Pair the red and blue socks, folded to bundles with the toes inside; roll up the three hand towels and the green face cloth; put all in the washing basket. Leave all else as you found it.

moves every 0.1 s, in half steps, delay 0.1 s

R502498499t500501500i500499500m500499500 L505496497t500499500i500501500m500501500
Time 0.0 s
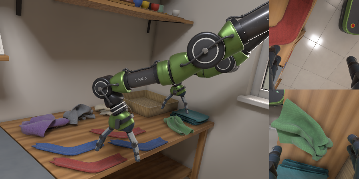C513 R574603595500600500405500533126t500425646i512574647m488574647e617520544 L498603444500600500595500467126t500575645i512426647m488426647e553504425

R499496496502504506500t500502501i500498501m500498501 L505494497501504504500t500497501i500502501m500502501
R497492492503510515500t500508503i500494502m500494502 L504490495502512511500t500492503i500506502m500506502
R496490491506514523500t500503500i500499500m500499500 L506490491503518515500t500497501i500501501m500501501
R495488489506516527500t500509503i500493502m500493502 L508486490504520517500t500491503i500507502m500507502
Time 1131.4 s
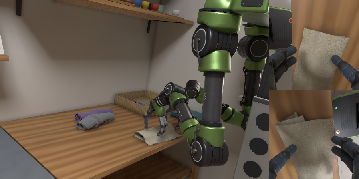C513 R566613562495600504565506424071t500455646i512543647m488543647e659591544 L538613533499600508424494565071t500544646i512457647m488457647e576590440

R478492517496510495500t500493500i500507500m500507500 L485492516t500507500i500493500m500493500
R482496514496510495500t500496500m500504500 L486496515499502494500
R484502514496512495500t500494500i500507500m500506500 L485502512500500493500t500506500i500494500m500494500
R487504513498512496500m500505500 L485504512500500493500t500505500i500495500
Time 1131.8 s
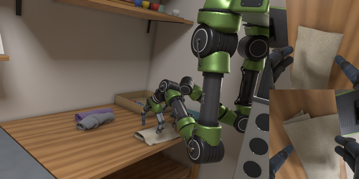C513 R561612565499600502560502420084t500449646i512550647m488550647e651592544 L535612536503600507425498567084t500551646i512450647m488450647e575591447

R487506513498512496500t500494500i500506500m500506500 L486506510500500493500t500505500i500494500m500494500
R488506511497512498500m500505500 L488504511500502493500t500505500i500495500
R488506511495512497500t500495500i500505500m500505500 L488506511500502493500t500505500i500495500m500495500
R488506511496510495500 L488506511500500493500m500496499
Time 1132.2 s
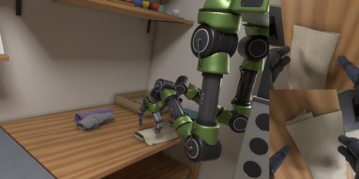C513 R559612567501600500555500416094t500444646i512555647m488555647e646593544 L533612538507600507426501567094t500556646i512445647m488445647e574592451

R490502508498508496500
L496502502
hold
hold
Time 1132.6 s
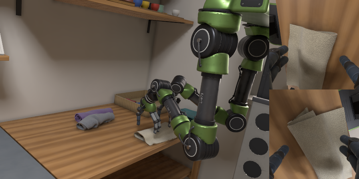C513 R557613569503600498549496413102t500440646i512559647m488559647e642593545 L531614540511599506426504567102t500560646i512441647m488440646e574592454

hold
hold
R500512500 L499512502
R499526502 L498524503500502500500
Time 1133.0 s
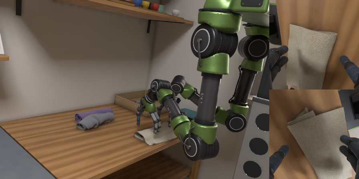C513 R557613569503600498549496413102t500440646i512559647m488559647e642593545 L531613540511599506426504567103t500560646i512441647m488440646e574592454

R498534503498498499500 L497532505498502499500
R498536503 L497534505
R498534503 L498532503
R499532502 L499532502
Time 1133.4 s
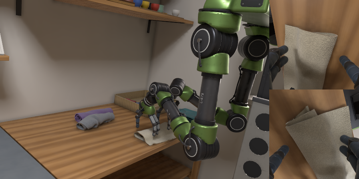C513 R557618570504600497550496413102t500440646i512559647m488559647e643593545 L530618541511599506426505567103t500560646i512441647m488440646e574592454

R500530500 L500530500
R501526498t500502500i500498500m500498500 L501526498t500497499i500502499m500503500
R501518498i500499500m500499500 L501518498t500498500i500501500m500503501
Rm500498500 Li500502500m500504501
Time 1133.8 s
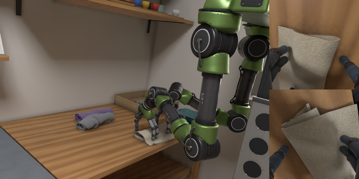C513 R556624570504600497550495414101t500440646i512559647m488559647e644593544 L530624541512599505426505568102t500560646i512441647m488441646e574592453

Rt500504500i500497500m500496500 Lt500499500m500502500
R500500500 Lt500495500i500504500m500504500
Rt500504500m500496500 Lt500496500i500504500m500504500
Rt500504500i500497500m500496500 L501500498498500499500t500496500i500504500m500504500
